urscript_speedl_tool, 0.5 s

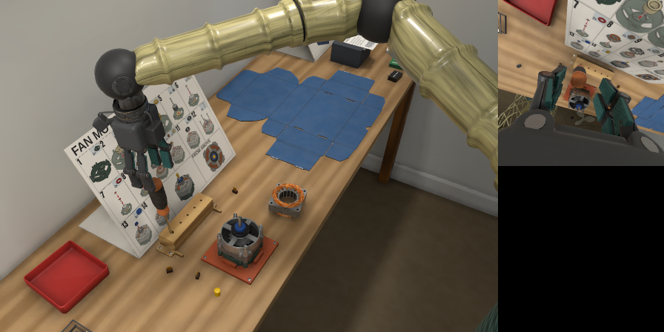R -195 687 734, 11 99 1, 40 -5 91, 60. Camera 921, 0 68 74, 100 0 0

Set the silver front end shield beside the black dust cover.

speedl(in_tool([-0.050, 0.006, -0.026, 0.02, 0.01, 0.29]), a=5)
rq_move(25)
